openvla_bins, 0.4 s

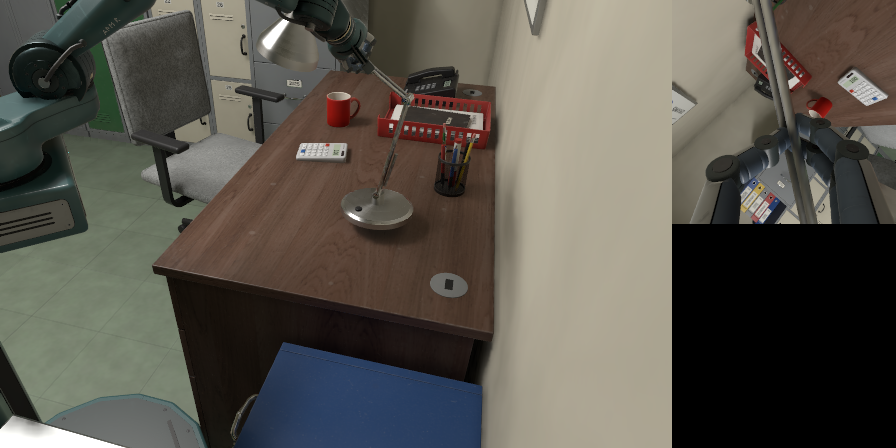R 55 -332 993, 38 8 92, -74 62 25, 0, tips 0 0 119, 10 12 125, -10 8 124. Camera 777, 2 -83 -56

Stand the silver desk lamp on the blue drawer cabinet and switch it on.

127 140 111 127 141 136 0 128 128 128 128 128 128 128 128 128
